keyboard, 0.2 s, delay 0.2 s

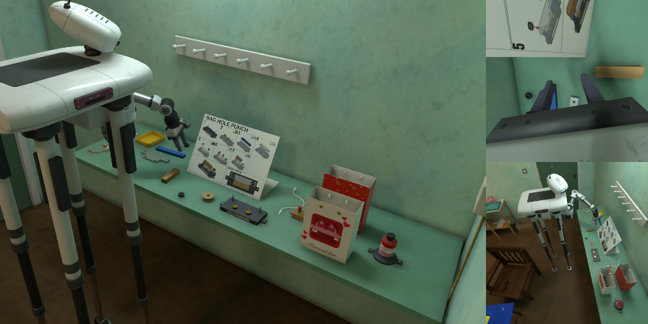R -257 944 1790, 27 95 15, -26 22 -94, 52. Base. Camera 1834, 2 50 87, 100 -4 0

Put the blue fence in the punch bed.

> a24 f17 w41 k3 e3
